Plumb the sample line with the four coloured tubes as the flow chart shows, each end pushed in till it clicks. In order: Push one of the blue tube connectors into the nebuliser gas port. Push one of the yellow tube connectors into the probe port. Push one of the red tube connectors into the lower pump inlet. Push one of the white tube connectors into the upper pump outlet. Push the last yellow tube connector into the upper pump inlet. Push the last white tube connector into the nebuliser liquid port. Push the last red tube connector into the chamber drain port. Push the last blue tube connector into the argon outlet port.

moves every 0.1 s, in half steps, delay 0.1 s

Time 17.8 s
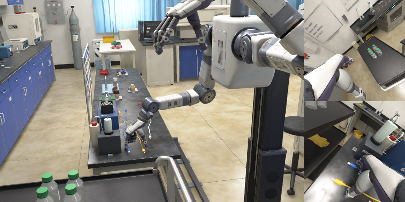C519 R474677598510598486401508485058t515496625i515596626m506544574r490540567l478539560e567623646 L517530446500600500599500512096t515512623i521394624m504394625r487393622l472396602e595538423

R536500505t500509491i500488486
R531498505t501512484i501489485
R518486504t501511486i501490490
R501474502t501512491i501490496
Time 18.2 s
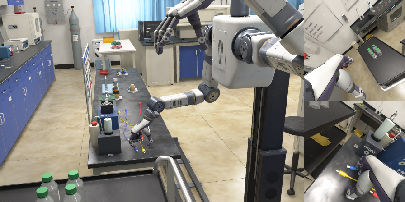C519 R481677599510599486401508485036t516510616i516579612m506544574r490540567l478539560e573623648 L517530446500600500599500512096t515512623i521394624m504394625r487393622l472396602e595538423

R484474502493498500500t501511496
R472482506485494504500t500505499i501495500
R467490512478492504500t500504500i500499500
R468494514476492505500t499504498i501492497m500500499r500500498l501500498
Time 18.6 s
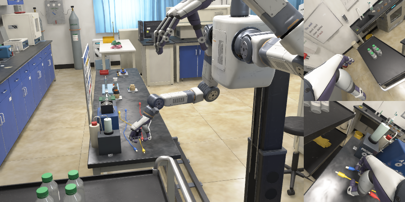C519 R479673599509598482402507484018t517523606i517569608m506544574r490540567l478539560e572622650 L517530446500600500599500512096t515512623i521394624m504394625r487393622l472396602e595538423

R470502513475492503500t500499500i500497500m500499500r500500499l500500499
R477510510478492504500t501502500m500500501
R485512506t501506498i501494498m500500499
R494510502494498502500t502518493i503484491m500500497r500501498l501501498
